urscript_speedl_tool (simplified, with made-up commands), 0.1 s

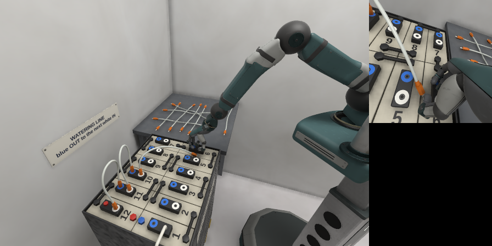R 54 586 658, -1 93 -37, -71 25 66, 16, tips 17 26 106, 17 69 108, 6 44 75. Base. Camera 1479, 0 54 84, 100 1 0

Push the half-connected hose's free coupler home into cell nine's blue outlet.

speedl(in_tool([0.035, 0.015, 0.061, -0.02, -0.01, -0.14]), a=5)
rq_move(213)
set_thumb([0.000, 0.000, 0.000])
set_index([0.000, 0.000, 0.000])
set_middle([0.000, 0.000, 0.000])
set_base([0.000, 0.000, 0.00])
